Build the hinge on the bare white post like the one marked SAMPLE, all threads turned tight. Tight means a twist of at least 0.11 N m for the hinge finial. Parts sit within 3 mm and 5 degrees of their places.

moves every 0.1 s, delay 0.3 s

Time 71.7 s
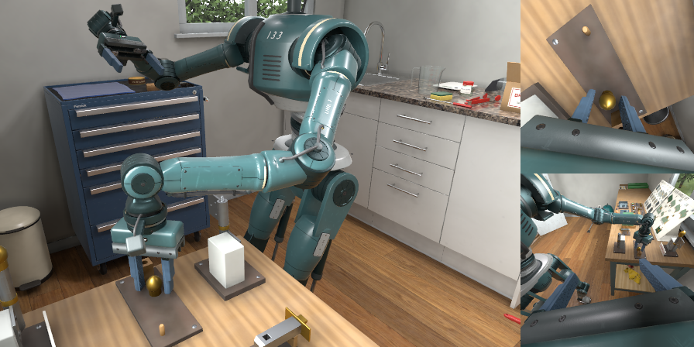C523 R425536498563547437436484425110e418552589 L453617392500600499401501514044e523566420

hold
hold
hold
hold
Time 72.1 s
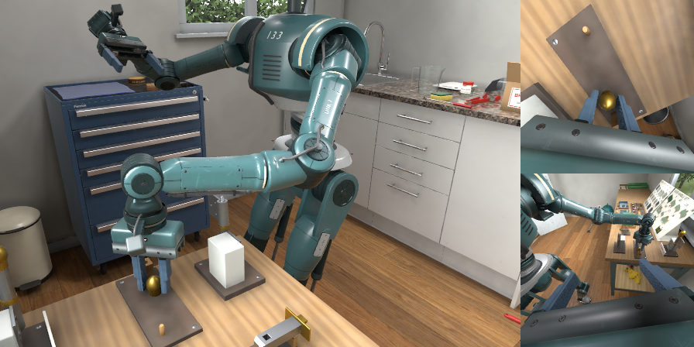C523 R425536498563547437436484425110e418552589 L453617392500600499401501514028e523566420

L500500500500500500494
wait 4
L500493500
L501485501
L506472505
L512463510500499500500
L519459515
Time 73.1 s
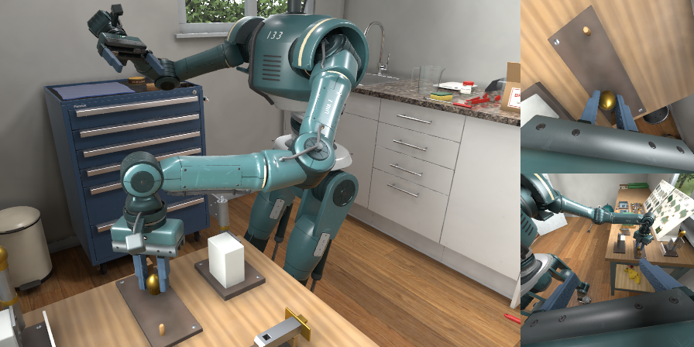C523 R425536498563547437436485425110e418552589 L454614392501600499401501514027e523565420

L524461520501498500500e527484486
L527463522e532474483
L528463522501497499500e532468483
L530464523501497499500e532466485
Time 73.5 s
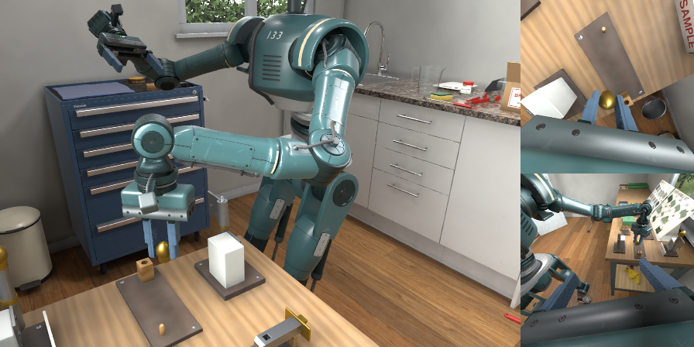C523 R425536498563547437436485425110e418552589 L461598398500600499401500513027e532561415

L530466524501497500500e532465488
L530468524502497500500e531468492
L529471523
L522484518501499499500
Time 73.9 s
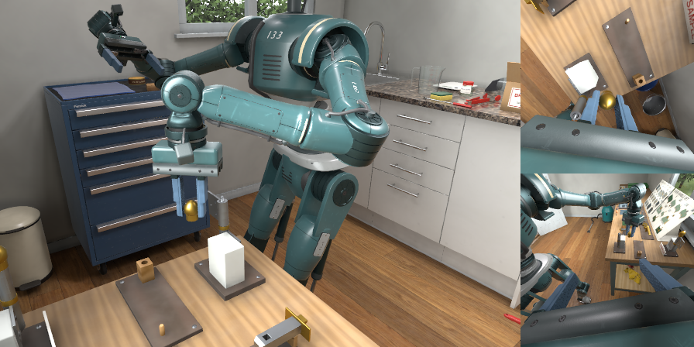C523 R425536498563547437436485425110e418552589 L473583407500600498400500509027e546547409

L513498511500499499500
L506505505
L502504501
L500502500
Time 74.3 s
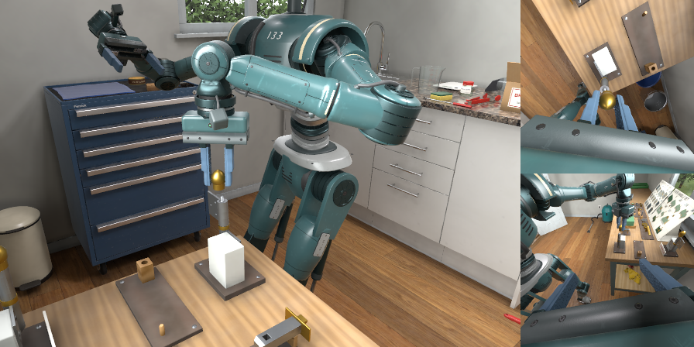C523 R425536498563547437436484425110e418552589 L482576415501600499400501507027e555541409

hold
L500501500
hold
hold
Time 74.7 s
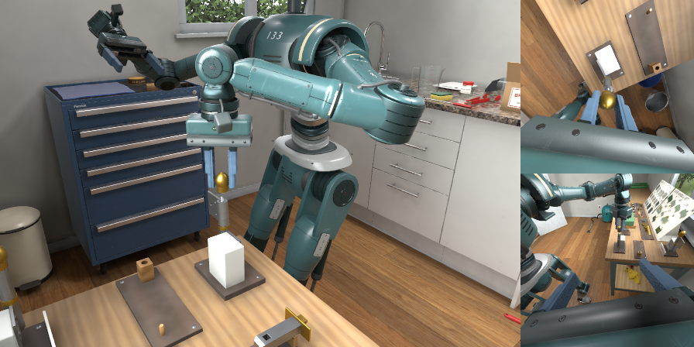C523 R425536498563547437436484425110e418552589 L483577415501600499400501507027e555541409

hold
L500503497
L499507496
L500508497501500500500
L500506499
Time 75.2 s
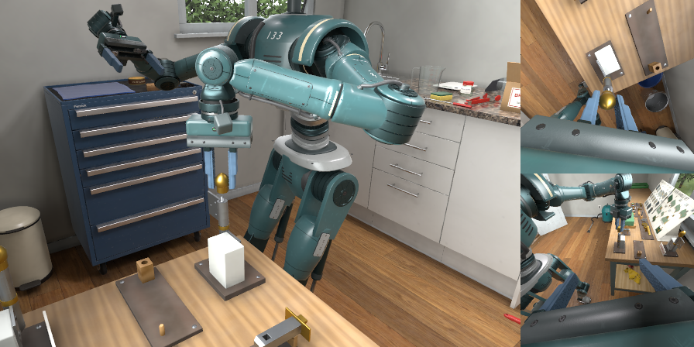C523 R425536498563547437436484425110e418552589 L483578415501600499400501507027e556541409

L500503500
hold
hold
L500500500
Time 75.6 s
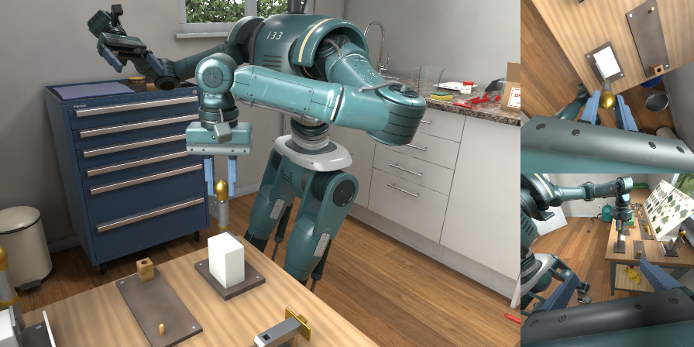C523 R425536498563547437436484425110e418552589 L483580414501600500400501507027e556541409

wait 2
L500500500500521500500
L499500500500542500500
L499500501500551500500
L499500500500552500500
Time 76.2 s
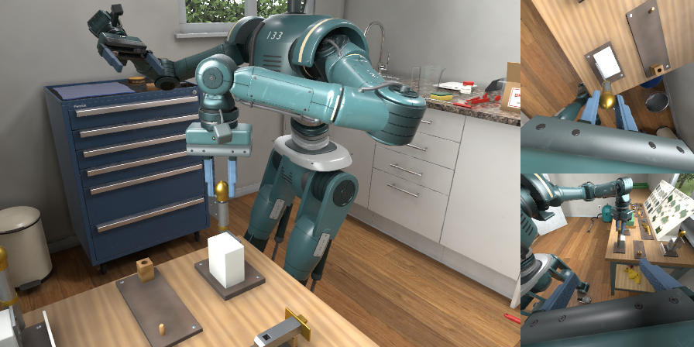C523 R425536498563547437436484425110e418552589 L483581414501600500400501507027e556541409

L500500500500552501500
L500500500500552501500
L500500500500552500500
L499500500500552500500
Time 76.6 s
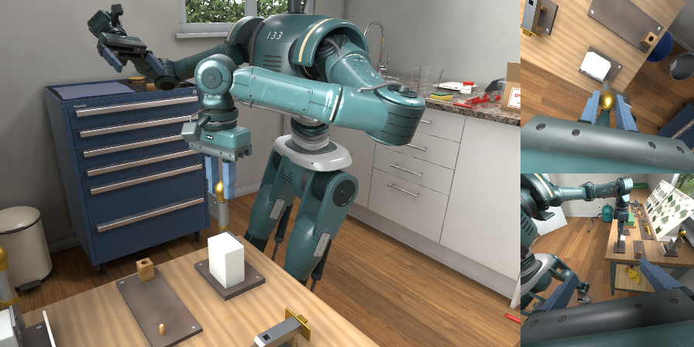C523 R425536498563547437436484425110e418552589 L483581414501600500428501569027e556541409

L500500500500552500500
L500500500500552500500
L500500500499552500500
L500500500499552501500
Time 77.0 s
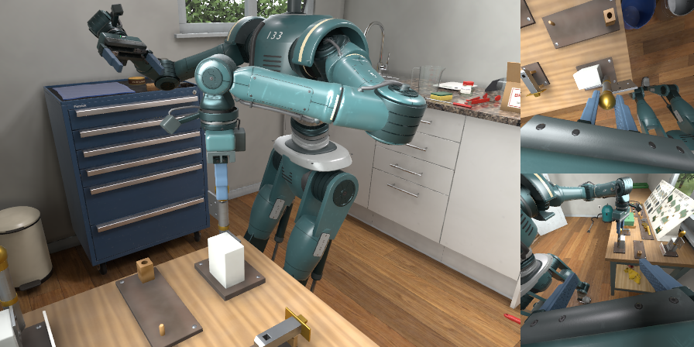C523 R425536498563547437436484425110e418552589 L483581414501600500506500600027e556541409

L500500500500552501500
L500500500500552500500
L500500500500552500500
L500500500500552501500
